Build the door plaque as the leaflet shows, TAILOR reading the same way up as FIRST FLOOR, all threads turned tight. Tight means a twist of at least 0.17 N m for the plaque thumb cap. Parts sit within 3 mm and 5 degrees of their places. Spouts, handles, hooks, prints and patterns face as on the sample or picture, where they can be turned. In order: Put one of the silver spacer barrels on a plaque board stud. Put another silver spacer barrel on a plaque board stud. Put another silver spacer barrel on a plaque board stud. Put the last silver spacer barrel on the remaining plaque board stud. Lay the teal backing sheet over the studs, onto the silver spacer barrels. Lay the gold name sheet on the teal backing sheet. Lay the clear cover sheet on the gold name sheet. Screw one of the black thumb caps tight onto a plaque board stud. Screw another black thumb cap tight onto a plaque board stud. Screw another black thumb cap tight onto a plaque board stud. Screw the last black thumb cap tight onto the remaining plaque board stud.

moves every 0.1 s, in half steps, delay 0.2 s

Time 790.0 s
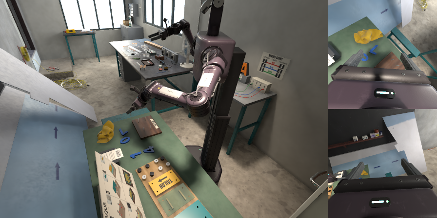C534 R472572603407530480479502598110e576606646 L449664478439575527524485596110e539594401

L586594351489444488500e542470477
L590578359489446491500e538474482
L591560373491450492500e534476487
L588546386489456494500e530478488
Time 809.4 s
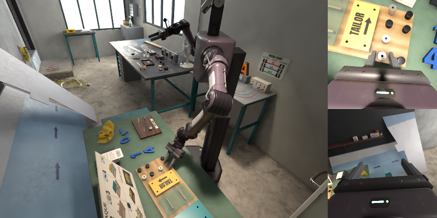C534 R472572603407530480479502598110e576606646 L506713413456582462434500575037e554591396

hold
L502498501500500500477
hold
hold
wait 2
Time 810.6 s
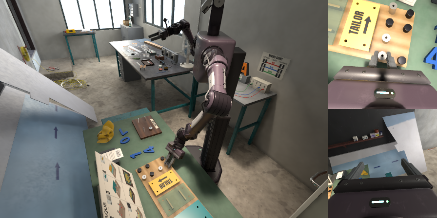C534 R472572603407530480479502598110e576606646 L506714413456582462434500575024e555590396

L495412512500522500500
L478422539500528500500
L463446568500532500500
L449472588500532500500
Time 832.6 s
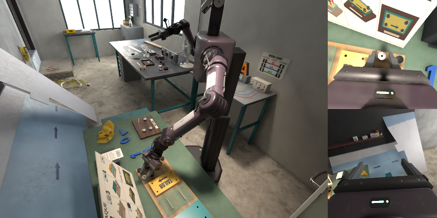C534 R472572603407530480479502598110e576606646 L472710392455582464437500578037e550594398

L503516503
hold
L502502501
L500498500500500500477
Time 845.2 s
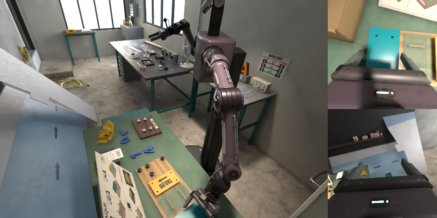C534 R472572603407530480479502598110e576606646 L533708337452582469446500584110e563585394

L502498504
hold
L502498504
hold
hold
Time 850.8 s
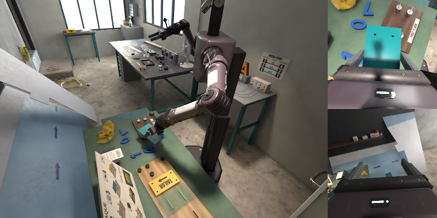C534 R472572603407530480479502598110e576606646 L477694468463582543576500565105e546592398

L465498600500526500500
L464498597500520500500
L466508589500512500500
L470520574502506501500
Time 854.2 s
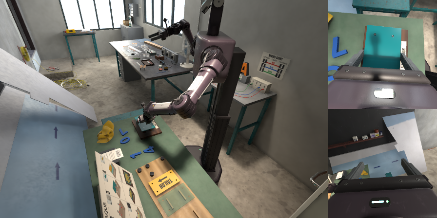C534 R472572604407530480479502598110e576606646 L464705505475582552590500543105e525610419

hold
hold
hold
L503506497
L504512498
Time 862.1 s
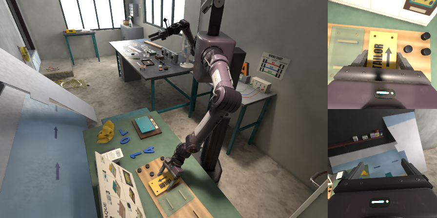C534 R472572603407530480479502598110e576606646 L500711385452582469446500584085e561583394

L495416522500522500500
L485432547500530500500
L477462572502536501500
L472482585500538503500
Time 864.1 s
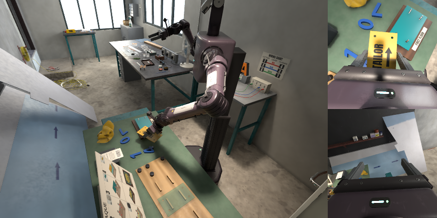C534 R472572603407530480479502598110e576606646 L474694468457582537566500575085e548593398

L477498588500536500500
L479498589500536500500
L476498592500534500500
L476506589500524500500
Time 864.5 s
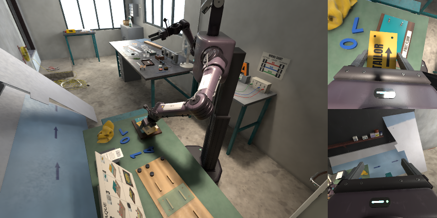C534 R472572603407530480479502598110e576606646 L468694488469582548584500554085e536601406

L478516583500514500500
L487526554500506500500
L494530526
L501520506502500501500
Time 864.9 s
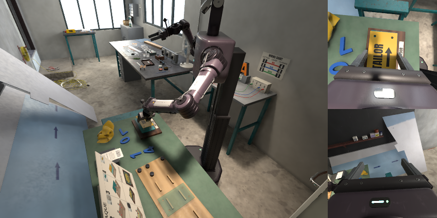C534 R472572604407530480479502598110e576606646 L463698505476582551590500543085e525608417

hold
L501498496
hold
hold
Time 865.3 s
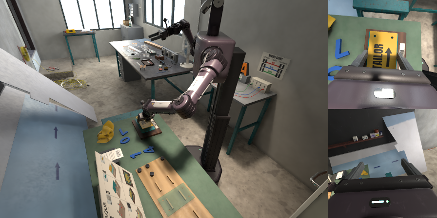C534 R472572603407530480479502598110e576606646 L463700506476582552590500543085e525610419

hold
hold
hold
hold
hold
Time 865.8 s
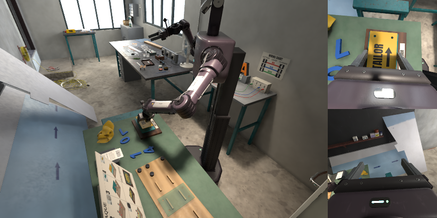C534 R472572604407530480479502598110e576606646 L463700506476582552590500543085e525610419

hold
hold
L503500497
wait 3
L503502500
L504504501499502502500
L504504501
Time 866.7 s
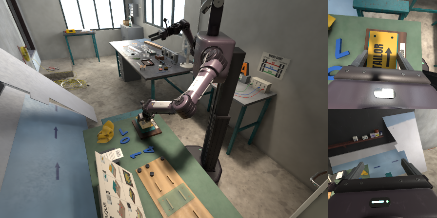C534 R472572604407530480479502598110e576606646 L463701505476582552590500543085e525610419

L503504500
hold
L504502498
L504504498
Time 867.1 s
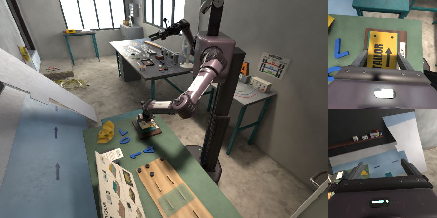C534 R472572604407530480479502598110e576606646 L463702506476582551591501542085e525610419

L501506498
L501506498
L501504498
hold
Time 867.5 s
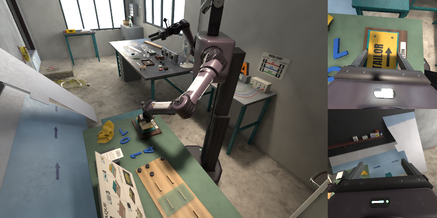C534 R472572604407530480479502598110e576606646 L463703506476582551591500542085e525611420

hold
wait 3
L501506498
L501512498500500500510
L503508500
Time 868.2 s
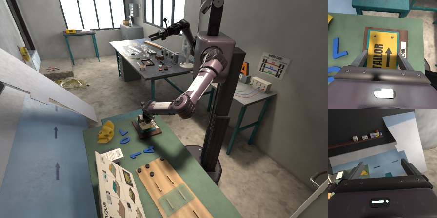C534 R472572604407530480479502598110e576606646 L463704505476582551591501542085e525611420

hold
hold
hold
hold
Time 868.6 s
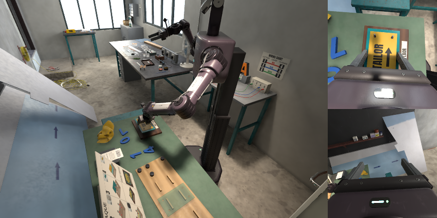C534 R472572604407530480479502598110e576606646 L463705506476582551591500542095e525612420

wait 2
L501480498502498501500
L504460493502496501513
L511446470500490500500
L520446447500482500500
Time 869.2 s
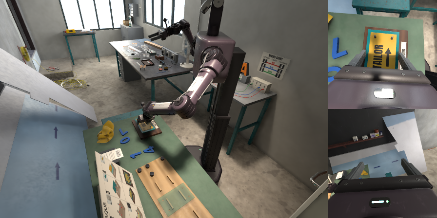C534 R472572604407530480479502598110e576606646 L463701505475582551590501543095e525610418

L528466422500472500500
L534490404500466500500
L535498400500464500500
L534500399500462500500
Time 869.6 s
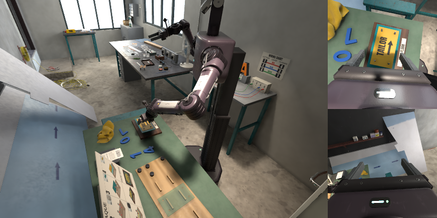C534 R472572604407530480479502598110e576606646 L469694489465582545580501560108e537602406

L533500400502462501500
L534500401502462501500
L535500400500464500500
L535500400500464500500
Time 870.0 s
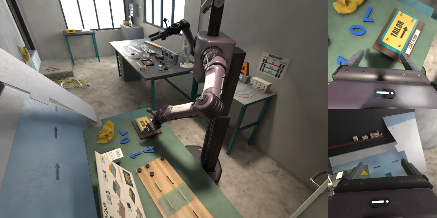C534 R472572603407530480479502598110e576606646 L476694467454582534559500581108e550593397

L535500400500462500500
L535500400500462500500
L537500398500464500500
L538500400500464500500
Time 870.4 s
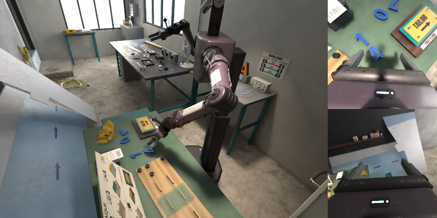C534 R472572603407530480479502598110e576606646 L484694445446582519534500594108e559582394

L538500400500462500500
L537500398500462500500
L537498398499464502500
L538498400499464502500
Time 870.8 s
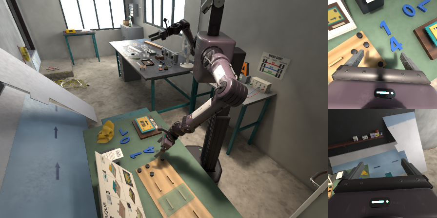C534 R472572603407530480479502598110e576606646 L492694423443582504507500600108e564573392

L541500399500462500500
L540500398500462500500
L541500399500464500500
L538498400498464499500
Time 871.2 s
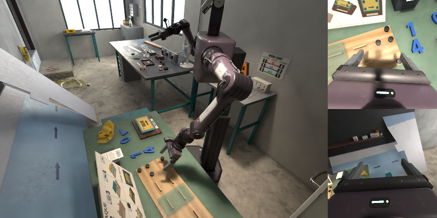C534 R472572603407530480479502598110e576606646 L500694400444582488478500598108e566568393

L541498399498464499500e510488500
L542500398500464500500e510494500
L540506401500472500500e503502500
L539516408500482500500e496512499
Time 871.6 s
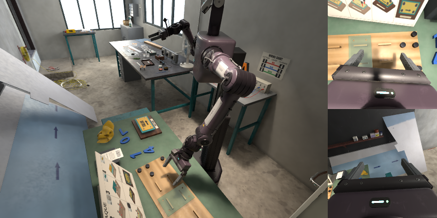C534 R472572603407530480479502598110e576606646 L509694378450582473453500588108e568565393

L528536435e490538497
L518558463
L507558485
L505546497
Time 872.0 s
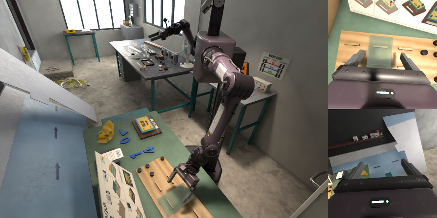C534 R472572603407530480479502598110e576606646 L515702363452582470446499584108e566572392

L500522503
hold
L503498503
hold
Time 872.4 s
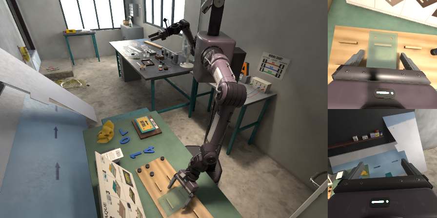C534 R472572603407530480479502598110e576606646 L515709362452582469446500584108e564578393

hold
hold
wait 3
L502496504
hold
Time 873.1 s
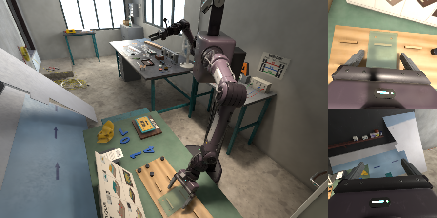C534 R472572603407530480479502598110e576606646 L515709362452582469446500584108e564578393

L502498501
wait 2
L500500500
L500502500497498500500
L499508502
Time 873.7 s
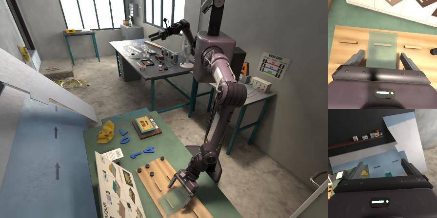C534 R472572603407530480479502598110e576606646 L515709362452582469446500584108e564578393

L500512503500500500500
L502514501
L503512500
L502506501
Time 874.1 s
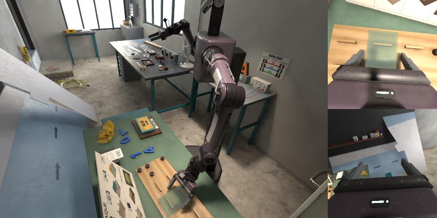C534 R472572603407530480479502598110e576606646 L515711362452582468445500584108e563580393

hold
L502498501
L502498501500500500477
hold
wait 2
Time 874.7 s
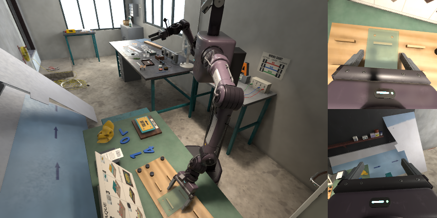C534 R472572603407530480479502598110e576606646 L515712362452582469445500584108e562581393

hold
hold
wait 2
L502480501
L502458501500502500500
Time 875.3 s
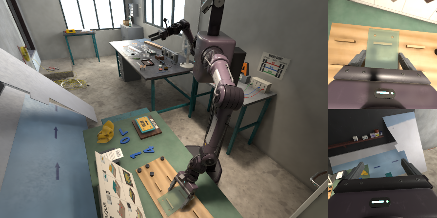C534 R472572603407530480479502598110e576606646 L515712362452582469445500584095e562581393

L499432507499508502500
L495416519499516502500
L484430549500526500500
L471458580500532500500
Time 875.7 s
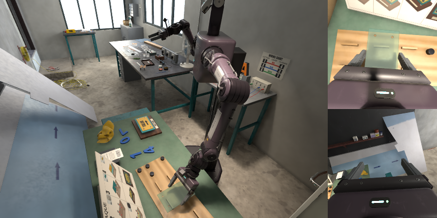C534 R472572603407530480479502598110e576606646 L514699364450582471450501587095e566569392

L464482597500536500500
L462494600500536500500
L463498602502536501500
L463498602502536501500
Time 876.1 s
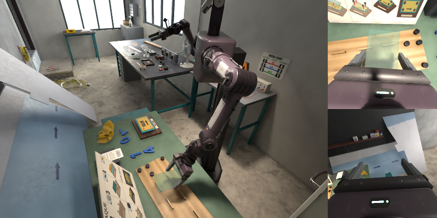C534 R472572603407530480479502598110e576606646 L506694383445582485475501597095e568565393

L466498601500536500500
L466498601500536500500
L466498601500536500500
L466498601500534500500
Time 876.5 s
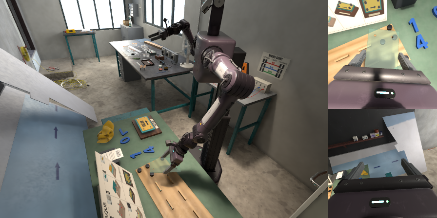C534 R472572603407530480479502598110e576606646 L498694405443582500502501600095e566568392

L466498601502534501500
L466498601502536501500
L466498601500536500500
L467498600500536500500
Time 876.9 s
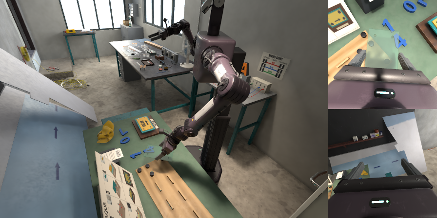C534 R472572603407530480479502598110e576606646 L490694427445582516529501596095e563574393

L467496600500536500500
L469498601501536498500
L469498598501534498500
L469498598500534500500
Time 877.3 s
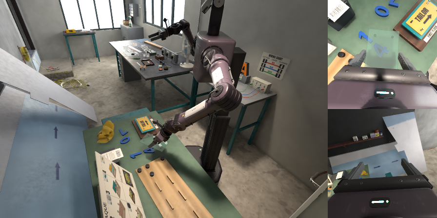C534 R472572603407530480479502598110e576606646 L482694450452582531554500584095e558584394

L470496600500536500500e448546522
L470498600500536500500
L469498598500536500500
L470498597500534500500
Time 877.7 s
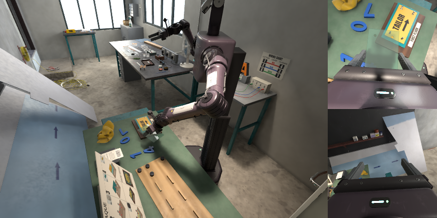C534 R472572603407530480479502598110e576606646 L475694472462582542574500567095e547594399

L469496598500532500500
L469498598500526500500
L471508590500518500500
L475520575502510501500
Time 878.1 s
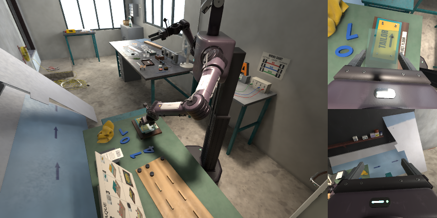C534 R472572603407530480479502598110e576606646 L467694493473582550588500547095e533604409

L485528547
L495530522
L502520504
hold
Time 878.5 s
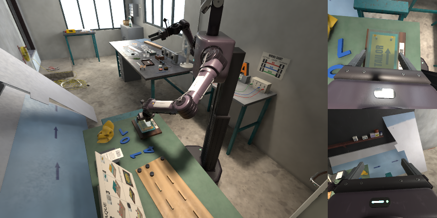C534 R472572604407530480479502598110e576606646 L463700505475582552590500543095e526610418

hold
L501498498
hold
hold
hold
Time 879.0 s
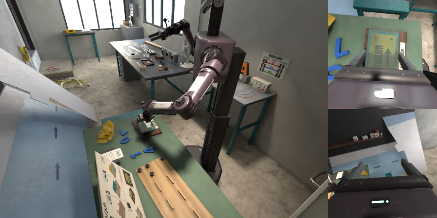C534 R472572603407530480479502598110e576606646 L463701505475582552590500543095e526611419

hold
hold
hold
L501498498
L503498497
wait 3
L501500498
L503502500499500502500
L504502501
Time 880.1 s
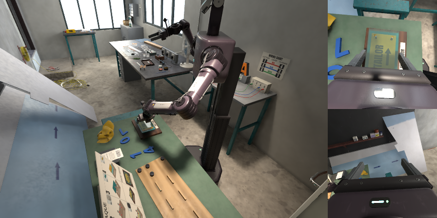C534 R472572604407530480479502598110e576606646 L463701505475582552590500543095e526611418

L503502500
L503504497
L504504498
L503502500
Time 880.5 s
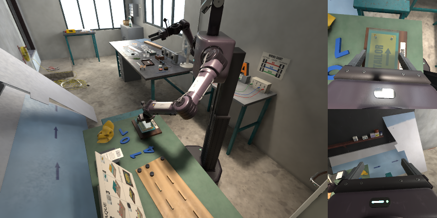C534 R472572604407530480479502598110e576606646 L463702505475582551590501543095e526611419

L501502498
L501504498
hold
L504500498
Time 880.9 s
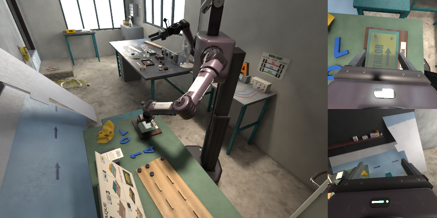C534 R472572604407530480479502598110e576606646 L463703505475582551590501543095e526612419

hold
hold
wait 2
L501506498
L501512498500500500510
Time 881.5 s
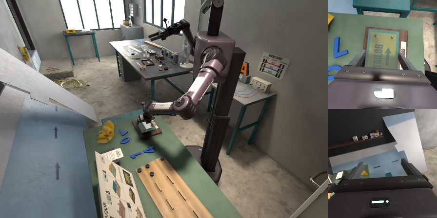C534 R472572604407530480479502598110e576606646 L464703505475582551590501543095e526612419

L501508498
hold
hold
hold
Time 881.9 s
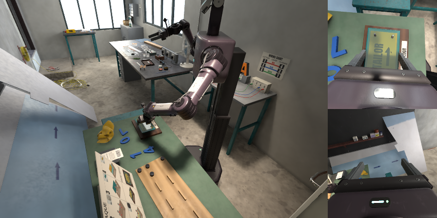C534 R472572604407530480479502598110e576606646 L464705505475582551590501543103e526612420

hold
L501480498498498499500
L501462496498492499460
L504452485494482498460
L510452475491472495460
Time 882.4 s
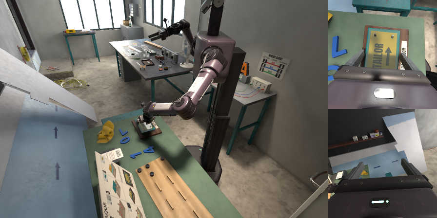C534 R472572604407530480479502598110e576606646 L463702505474582551590501544105e526611418

L514466465492468494460
L520486454492466494460
L521498450491466492464
L522500448492466491500
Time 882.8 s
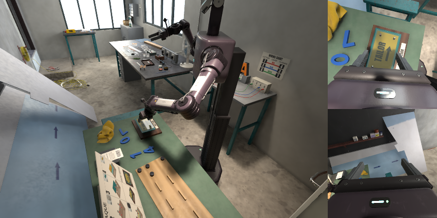C534 R472572604407530480479502598110e576606646 L466694499468586540578500562067e530607413

L522500448494464492500
L522502448492464491500
L522502448493466489500
L523500449495466491500
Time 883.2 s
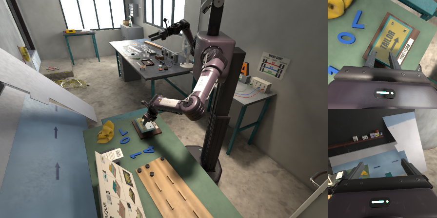C534 R472572603407530480479502598110e576606646 L470694488465590525559500581038e534606409

L523500449495466491500
L523500449496466489500
L525500451496466489500
L525500451496464489500
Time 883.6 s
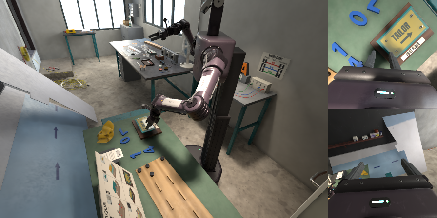C534 R472572603407530480479502598110e576606646 L475695476467594512536500593038e538604407

L525502451497464487500
L523500449499466489500
L525500451499466489500
L526500452499466489500
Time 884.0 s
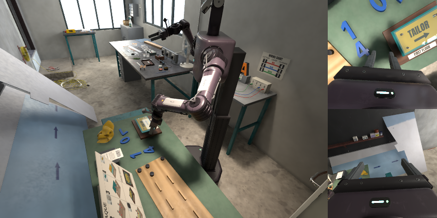C534 R472572603407530480479502598110e576606646 L480695466474596503509500600038e540602404

L526500452502464488500
L526500452502464488500
L525500453502466488500
L525500453503466490500
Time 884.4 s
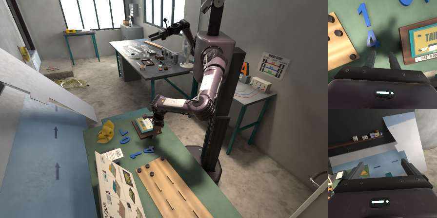C534 R472572603407530480479502598110e576606646 L485695455482598497483500598038e543599402

L525500453505466488500
L527500455505466488500
L527500455505466491500
L526500452505466491500
